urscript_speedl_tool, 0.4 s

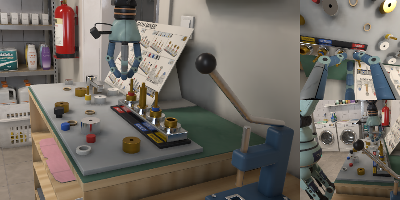R -64 185 877, 1 100 0, -10 0 99, 18, tips 0 -17 147, 15 8 147, -14 8 147. Base. Camera 325, 1 28 96, 100 -5 0

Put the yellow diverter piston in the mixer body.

speedl(in_tool([0.144, 0.154, 0.051, 0.00, 0.00, 0.00]), a=5)
rq_move(224)
set_thumb([0.000, 0.000, 0.000])
set_index([0.000, 0.000, 0.000])
set_middle([0.000, 0.000, 0.000])
set_base([0.000, 0.000, 0.000])
